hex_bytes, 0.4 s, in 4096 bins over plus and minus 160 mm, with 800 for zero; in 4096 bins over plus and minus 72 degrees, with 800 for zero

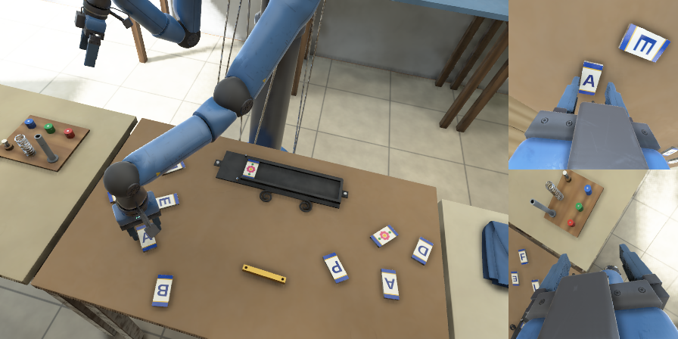R -470 628 890, -39 88 -27, -43 8 90, 94. L -235 802 399, 1 100 0, 89 -1 46, 50. Base. Camera 843, 5 80 60, 100 -6 0

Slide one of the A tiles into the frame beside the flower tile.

8008008008008008000007F27BC80180280883B788800800800
